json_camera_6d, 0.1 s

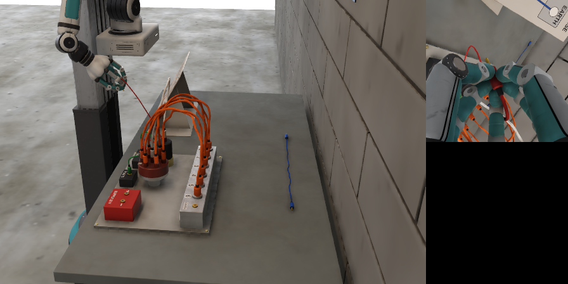R -351 -222 1814, 69 53 49, 71 -35 -62, 12, tips 0 -18 144, 11 -4 146, 8 9 144, -8 9 144, -11 -4 147. Base. Camera 832, 0 -91 -42
{"arm": {"position": [-0.351, -0.222, 1.814], "rotation": [0.155, -0.774, 0.614, 0.707, -0.348, -0.616], "gripper": 0.012, "thumb": [0.000, -0.018, 0.144], "index": [0.011, -0.004, 0.146], "middle": [0.008, 0.009, 0.144], "ring": [-0.008, 0.009, 0.144], "little": [-0.011, -0.004, 0.147]}, "base": [0.000, 0.000, 0.000]}

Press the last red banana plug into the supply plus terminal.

{"arm": {"position": [-0.352, -0.221, 1.812], "rotation": [0.155, -0.774, 0.614, 0.707, -0.347, -0.617], "gripper": 0.010, "thumb": [0.000, -0.009, 0.139], "index": [-0.016, 0.008, 0.124], "middle": [-0.012, -0.011, 0.123], "ring": [0.011, -0.009, 0.125], "little": [0.017, 0.009, 0.122]}, "base": [0.000, -0.030, 0.000]}
